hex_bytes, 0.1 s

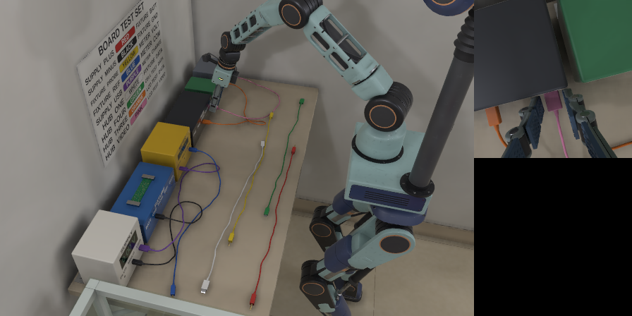R -84 1012 1384, -26 96 6, 25 0 97, 31. Base. Camera 1074, 0 68 73, 100 0 0

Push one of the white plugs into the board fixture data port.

7F77F97727FC80080EC65800800800
